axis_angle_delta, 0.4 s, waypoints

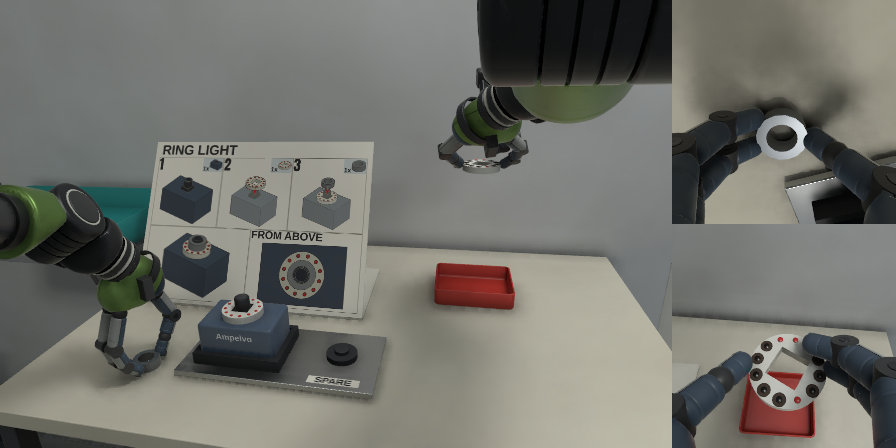R 766 -228 245, 80 1 -60, 11 -99 12, 44, tips 0 -32 145, 12 22 145, -12 36 147. L 485 231 18, 0 0 -100, 92 -39 0, 28, tips 0 22 145, 12 -23 146, -12 -22 147. Base. Camera -17 -187 419, 91 23 -34, 23 -97 -5

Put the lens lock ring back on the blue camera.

right position: 0.0 0.0 0.0; gripper: 2.9; thumb: 0.0 1.0 -0.2; index: 0.0 -0.1 0.0; middle: 0.0 -1.8 -0.4
left position: 0.1 -0.2 6.5; gripper: 1.2; thumb: 0.0 -1.1 -0.3; index: 0.0 1.1 -0.3; middle: 0.0 1.1 -0.3
